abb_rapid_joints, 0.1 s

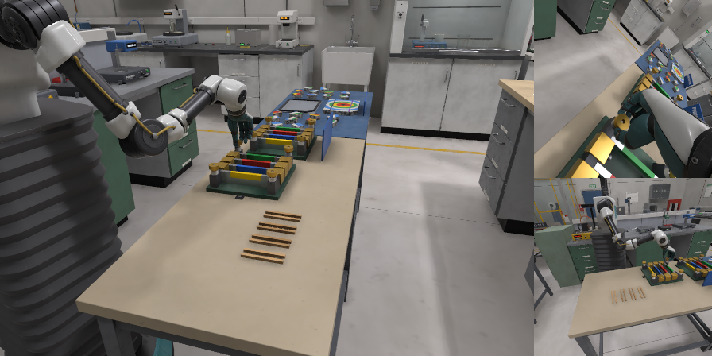R joints 19 21 91 36 -77 -25, 528 -310 935, 0 -1 -100, 90 44 0, 23, tips 14 30 123, 22 68 125, 4 68 125, -12 64 122, -28 67 110. Torso joints 459. Base. Camera -470 -1043 1381, 77 47 -43, 52 -86 -1
MoveAbsJ [19.1,20.5,91.4,35.7,-76.7,-24.7], vmax, fine, tool0;
g_MoveTo 23.0;
Set_thumb [14.2,30.0,123.3];
Set_index [21.6,68.4,125.2];
Set_middle [4.1,67.6,124.9];
Set_ring [-12.4,63.8,122.0];
Set_little [-27.6,66.7,109.5];
Set_torso [459.0];
Set_base [0.0,0.0,0.0];

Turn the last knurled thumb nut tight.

MoveAbsJ [16.3,14.0,94.8,14.6,-74.1,-1.0], vmax, fine, tool0;
g_MoveTo 7.6;
Set_thumb [18.2,51.0,116.3];
Set_index [20.6,52.4,121.2];
Set_middle [4.1,58.6,121.8];
Set_ring [-12.4,61.8,122.0];
Set_little [-27.6,63.7,109.5];
Set_base [-0.1,-0.1,0.0];
